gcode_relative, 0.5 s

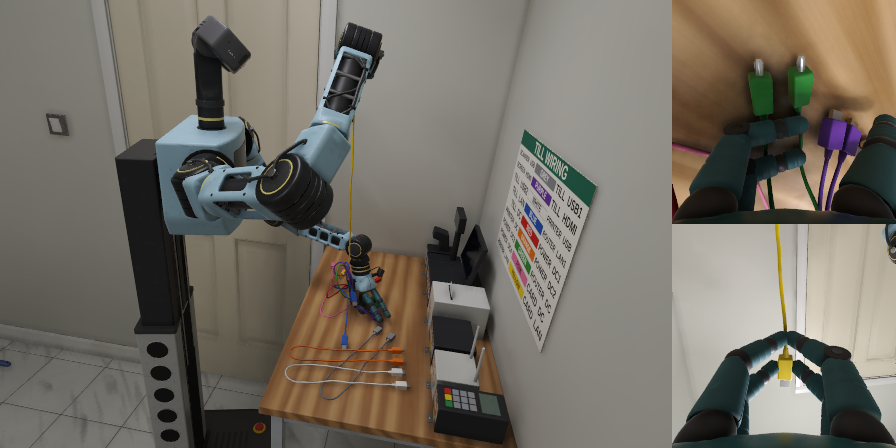R 389 -20 735, 11 97 -22, -99 12 0, 0, tips 19 -2 131, 19 8 132, -19 15 131, -19 -12 131. L 489 58 -8, 14 -22 -97, 49 -83 26, 62, tips 18 92 115, 19 13 110, -19 14 109, -19 92 115. Base. Camera 254 -1029 798, 10 91 -41, 99 -8 6

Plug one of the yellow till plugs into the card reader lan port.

T1 G91 G1 X-1.1 Y-5.1 Z48.9 A0.0 B0.0 C0.0 S0.1
T1 M100 (thumb) 0.0 5.3 -4.1
T1 M100 (index) 0.0 -7.8 -7.8
T1 M100 (middle) 0.0 -8.1 -7.0
T1 M100 (ring) 0.0 8.0 -7.0
T2 G91 G1 X0.0 Y0.0 Z0.0 A0.0 B0.0 C0.0 S71.5
